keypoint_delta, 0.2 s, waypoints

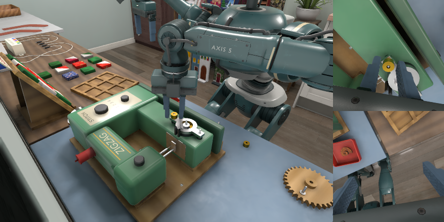R -87 235 855, 0 100 0, -53 0 85, 110. L 17 341 464, 0 100 -1, 99 0 -11, 27. Base. Camera 471, -1 58 81, 100 1 0

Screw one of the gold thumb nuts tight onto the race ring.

R500500500 L500500499473500507527500496 B500500500
